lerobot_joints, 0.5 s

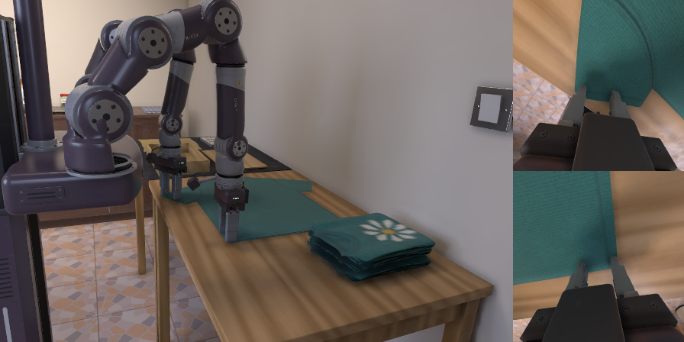R joints -11 35 25 118 -4 3 15, 345 -132 14, -1 0 -100, 0 -100 0, 42. L joints -1 25 37 130 0 -11 33, 262 185 16, -1 0 -100, 52 -85 -1, 42. Torso joints 682. Base. Camera 50 -974 437, 38 88 -28, 92 -38 5
{"right_j1.pos": -11.4, "right_j2.pos": 34.7, "right_j3.pos": 24.5, "right_j4.pos": 118.2, "right_j5.pos": -3.8, "right_j6.pos": 3.0, "right_j7.pos": 15.0, "right_grip.pos": 45, "left_j1.pos": -1.2, "left_j2.pos": 25.2, "left_j3.pos": 37.0, "left_j4.pos": 129.6, "left_j5.pos": 0.1, "left_j6.pos": -11.3, "left_j7.pos": 32.5, "left_grip.pos": 45, "t1.pos": 682.0, "forward.pos": 0.0, "left.pos": 0.0, "turn_left.pos": 0.0}

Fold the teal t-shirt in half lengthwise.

{"right_j1.pos": -11.8, "right_j2.pos": 35.1, "right_j3.pos": 25.0, "right_j4.pos": 117.5, "right_j5.pos": -4.5, "right_j6.pos": 2.9, "right_j7.pos": 16.1, "right_grip.pos": 36, "left_j1.pos": -1.0, "left_j2.pos": 26.1, "left_j3.pos": 37.2, "left_j4.pos": 128.8, "left_j5.pos": -0.2, "left_j6.pos": -11.5, "left_j7.pos": 32.7, "left_grip.pos": 36, "t1.pos": 681.6, "forward.pos": 0.0, "left.pos": 0.0, "turn_left.pos": 0.0}
